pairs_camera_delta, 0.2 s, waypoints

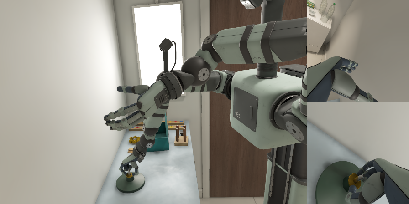R -112 349 1062, 6 98 18, -95 0 33, 16, tips 14 19 91, 15 58 92, 5 37 56, -8 35 50. L -85 3 501, -96 10 28, 14 -69 71, 81, tips 13 10 103, 18 -89 104, 3 -89 105, -11 -90 102. Base. Camera 720, -8 -94 -34

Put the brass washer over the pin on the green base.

R: position x=+0 y=+0 z=+0 grip=-2 thumb thumb_x=+0 thumb_y=+1 thumb_z=-1 index index_x=+0 index_y=-1 index_z=+0 middle middle_x=+0 middle_y=+0 middle_z=+0 ring ring_x=+0 ring_y=+0 ring_z=+0 | L: position x=+0 y=+0 z=+0 | base forward=+0 left=+0 turn_left=+0.0
